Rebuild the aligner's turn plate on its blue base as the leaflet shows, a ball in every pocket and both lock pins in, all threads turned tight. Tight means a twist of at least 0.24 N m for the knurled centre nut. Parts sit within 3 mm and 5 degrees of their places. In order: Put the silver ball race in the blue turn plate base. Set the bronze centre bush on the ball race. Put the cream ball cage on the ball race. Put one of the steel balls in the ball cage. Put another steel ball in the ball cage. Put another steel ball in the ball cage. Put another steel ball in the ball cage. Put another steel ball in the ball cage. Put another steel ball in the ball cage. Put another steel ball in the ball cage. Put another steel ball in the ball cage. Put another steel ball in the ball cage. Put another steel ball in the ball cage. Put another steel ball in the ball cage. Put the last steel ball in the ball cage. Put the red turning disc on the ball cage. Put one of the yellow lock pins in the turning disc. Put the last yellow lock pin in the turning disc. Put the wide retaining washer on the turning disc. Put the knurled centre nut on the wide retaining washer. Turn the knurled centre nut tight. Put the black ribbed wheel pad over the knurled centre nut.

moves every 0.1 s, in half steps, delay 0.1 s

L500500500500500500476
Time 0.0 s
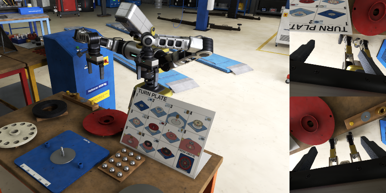C527 R429636585500600500430500572110e397593649 L503626540500600500430500572110e573582552

L508494498500496500500
L523486492500490500500
L549476482500474500500
L579466471500456500500e547534518
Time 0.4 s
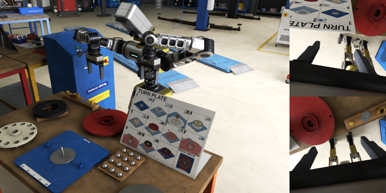C527 R429636585500600500430500572110e397593649 L506623539500600500426500568086e575583553

L592470468500440500500e553540524
L592486468500430500500e548554516
L590498468501426498500e542554515
L588500467501424498500e540530530
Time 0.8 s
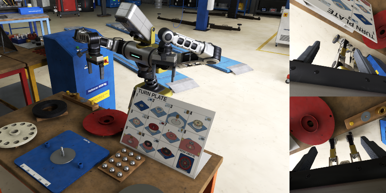C527 R429636585500600500430500572110e397593649 L528619531499600500402499521086e588596557

L590500468499422497500e542494556
L598500466499418497500e536446590
L609500463501410498500e519410612
L614498462500404500500e502414598
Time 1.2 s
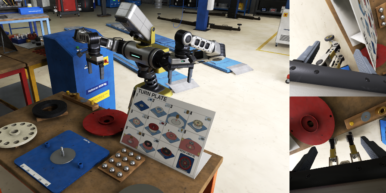C527 R429636585500600500430500572110e397593649 L545619525499600501405500470086e594592568

L615498460498402499500e495448562
L614500457499402497500e495474529
L614500457499402497500e492484509
L611500460499406497500e489488499
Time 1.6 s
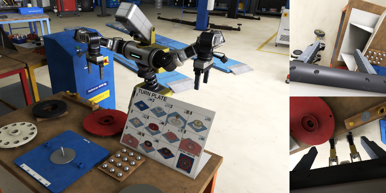C527 R429636585500600500430500572110e397593649 L570619516499600501449500414086e594580582

L607500462498410499500e489492487
L588500467498424499500
L561500477501448498500
L533500487501472498500
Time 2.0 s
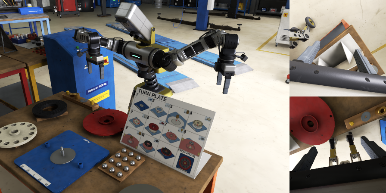C527 R429636585500600500430500572110e397593649 L590619509499600500508500400086e592578580

hold
L501502498498498499500
hold
L500500500
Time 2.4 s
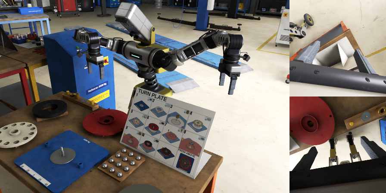C527 R429636585500600500430500572110e397593649 L593619508500600500516500401086e591578578

B500500498
B500500490
B500500479
L498500499 B500500468
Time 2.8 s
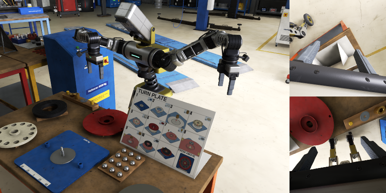C527 R428636587500600500432500573110e397593650 L590619506500600500514500401086e590578578

B500500458
R499500502 L498500499 B500500449
B500500441
L497500501 B500500434
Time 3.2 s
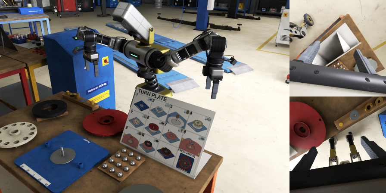C527 R420636598500600500442500582110e397593663 L570619496500600500500500400086e581578568

L497500501 B500500428
R499500502 B500500424
B500500421
B500500420
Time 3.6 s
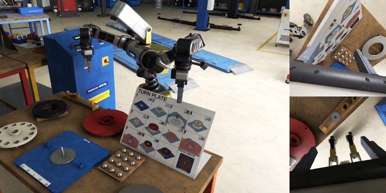C527 R410636618500600500461500592110e402593686 L534619485500600500479500402086e561578553

B500500421
L500500500 B500500423
B500500426
B500500431
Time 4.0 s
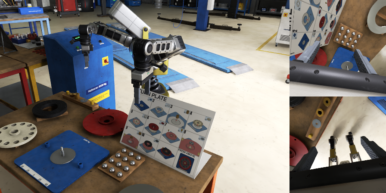C527 R405636641500600500484500599110e413593709 L494619483500600500456500410086e536578543

B500500438
B500500446
L501500498 B500500455
R499500497 B500500464
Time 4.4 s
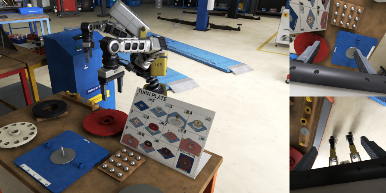C527 R404636659500600500502500600110e425593726 L464619488500600500441500419086e515578539

L503500499 B500500474
B500500485
R501500498 L504500498
B497500497
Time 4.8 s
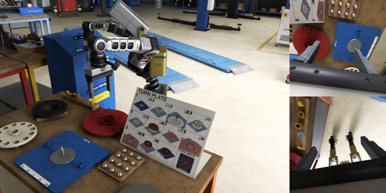C527 R405636666500600500509500600110e432593732 L453619491500600500435500424086e506578539

B492500494
B487500490
B482500486
B477500482
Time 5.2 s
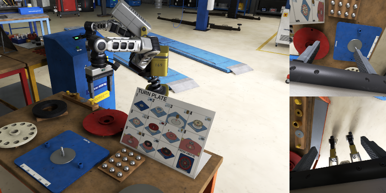C527 R409636667500600500511500599110e436593732 L454619492500600500434500425086e507578538

B473501479
B469501476
L499500502 B465501472
B461501468
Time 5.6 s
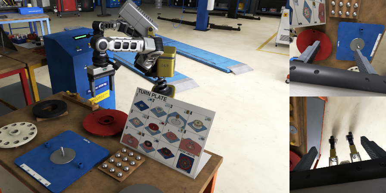C527 R422636672500600500517500598110e452593735 L455619494500600500429500429086e511578537

R501500503 B457501465
B453502463
B449502460
B446502457
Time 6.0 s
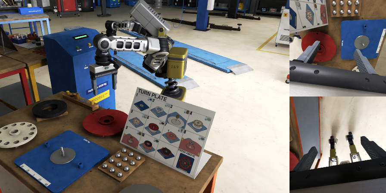C527 R444636679500600500528500596110e479593738 L457619498500600500422500437086e517578535

B443502454
L500500500 B440503452
B437503450
B434503448
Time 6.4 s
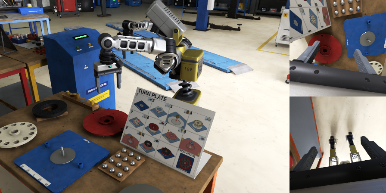C527 R473636683500600500541500591110e515593737 L461619502500600500414500449086e525578530

L500500500 B432503446
B430504445
B429504443
B427504442
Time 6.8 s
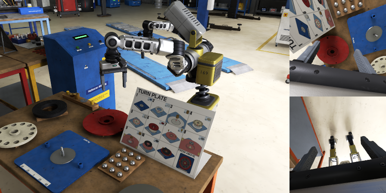C527 R508636683500600500555500583110e558593729 L467619506500600500407500464086e534578524

B426504441
B425504441
B425504440
B425504440
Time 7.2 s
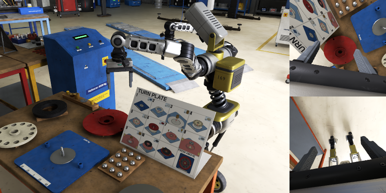C527 R545636676500600500569500572110e602593713 L473619510500600500402500481086e543578515

B425504440
B425504440
B425504440
B426504441
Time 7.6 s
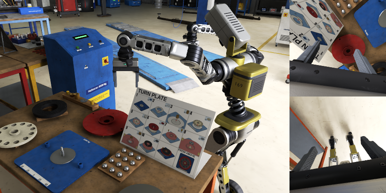C527 R581636663500600500581500558110e644593689 L480619512500600500400500499086e549578505

B428504443
R500500500 B430504444
B431503445
B433503447
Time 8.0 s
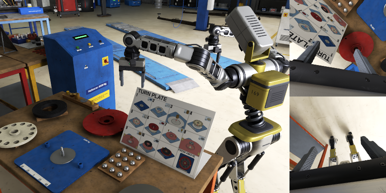C527 R613636644500600500590500544110e679593659 L487619513500600500401500516086e554578494

B435503449
B438503450
B441503452
B444502455
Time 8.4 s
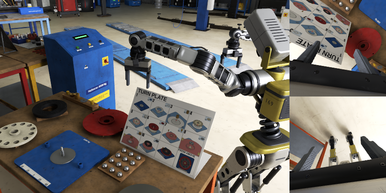C527 R640636620500600500596500527110e711593619 L494619513500600500406500533086e557578481

B447502459
B451502461
B455502464
R497500501 B458501467
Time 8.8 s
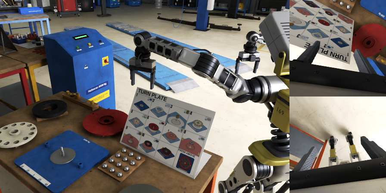C527 R655636603500600500599500517110e724593598 L498619512500600500410500543086e557578475

L500500500 B462501470
B466500473
B471500477
B475500480
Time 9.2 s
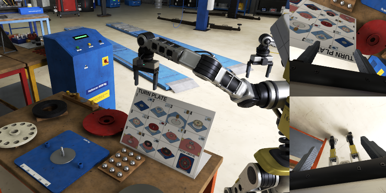C527 R666636588500600500600500508110e734593575 L502619511500600500414500551086e557578468

B480501484
L498500499 B485501487
B489500491
B494500495
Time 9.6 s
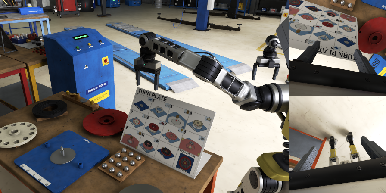C527 R671636580500600500600500504110e740593561 L503619510500600500416500555086e557578464

R500500500 B498500501
B500500513
B500500529
R498500499 L500500496500498500500 B500500545
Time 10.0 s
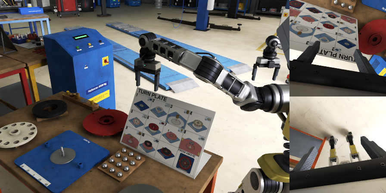C527 R669636580500600500600500506110e739593562 L503619506500600500415500553086e557578463

L499500495 B500500557
R497500501 B500500565
B499500568
L501500498 B499500565
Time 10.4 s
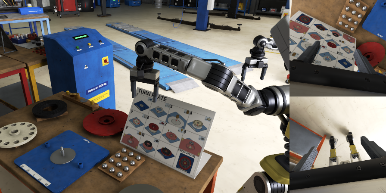C527 R651636578500600500597500523110e724593572 L500619476500600500407500536086e561578445

R501500498 B500500558
L500500500 B500500546
B500500532
R502500501 L501500503 B500500515
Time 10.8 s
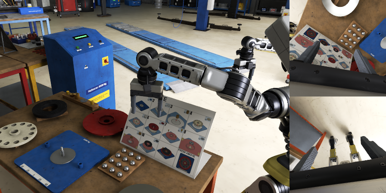C527 R635636573500600500592500539110e707593580 L503619449500600500402500521086e569578426

L500500504
hold
hold
hold
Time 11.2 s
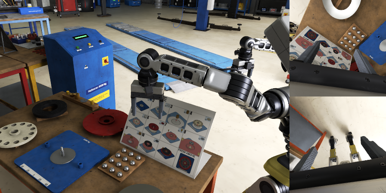C527 R634636573500600500592500540110e704593581 L503619447500600500402500519086e570578424

L499514490
L499532481
L497560466
L494584450
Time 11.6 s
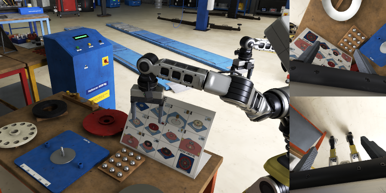C527 R634636573500600500592500540110e705593581 L503626443500600500402500519086e571581421

L494600439
L493604436
L494606434
L494608434
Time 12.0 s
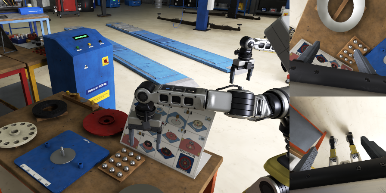C527 R634636573500600500592500540110e705593581 L502645431500600501402500519086e572587415

L492608433
L493606436
L494600439
L495592444
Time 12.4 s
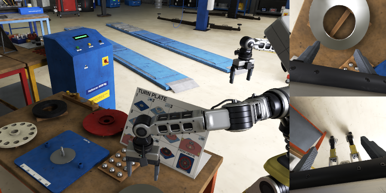C527 R634636573500600500592500540110e705593581 L500671415500600501402500520086e570599411

L495568456
L497542473
L500518488
hold
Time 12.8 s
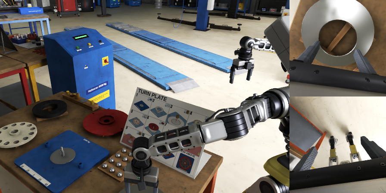C527 R634636573500600500592500540110e705593581 L499682409500600500402500519086e568604411

hold
hold
L498510499
L498522499
L500538500
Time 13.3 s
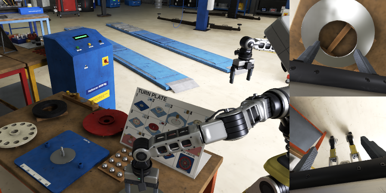C527 R634636573500600500592500540110e704593581 L499683409500600500402500519086e567605411

L501546498
L498540499
L498526499
L500514500
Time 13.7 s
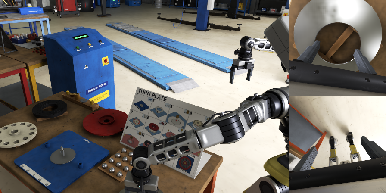C527 R634636573500600500592500540110e704593581 L499691408500600500402500519086e565608412

hold
hold
hold
L500500500500498500524
L500500500500496500500
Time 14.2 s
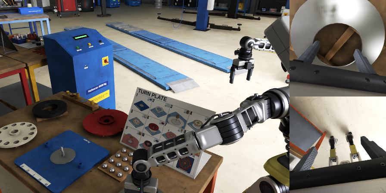C527 R634636573500600500592500540110e704593581 L499693408500600500402500519086e565609412

L500500500500494500500
L500498500500494500500
L500486500
L500472500
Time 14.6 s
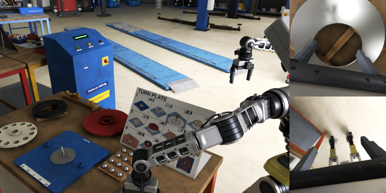C527 R634636573500600500592500540110e704593581 L499693408500600500401500517099e565608412

L501448498
L503428499e519476490
L502406501
L500394500
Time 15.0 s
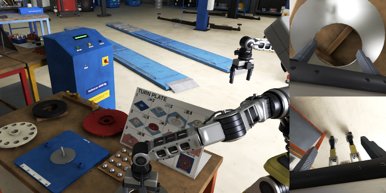C527 R634636573500600500592500540110e704593581 L499684408500600500401500516100e567605411

L500388500
L500386500
L502386501
L503390499
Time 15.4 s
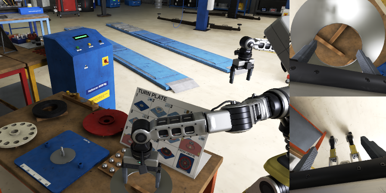C527 R634636573500600500592500540110e704593581 L499661408500600500401500516100e571596412

L502400501
L500414500
L500440500
L500462500
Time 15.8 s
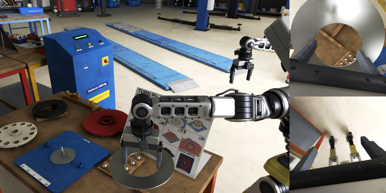C527 R634636573500600500592500540110e704593581 L499639408500600500401500516100e571588415

L502480501
L502490501
hold
hold
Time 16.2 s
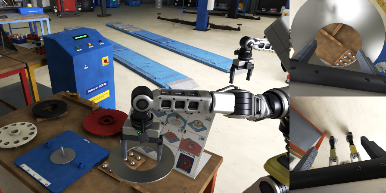C527 R634636573500600500592500540110e704593581 L499636408500600500401500516100e571588416

B500500499
B500500492
B500500479
L501494503 B500500463
R503500502 L500494504 B500500449
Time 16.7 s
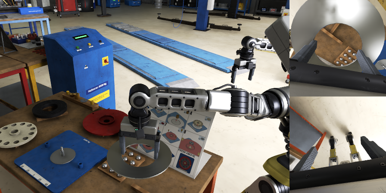C527 R639636574500600500594500534110e710593578 L495636418500600500402500521100e567588422

L501494505 B500500438
R503500502 B500500432
B500500430
L502492501 B500500432
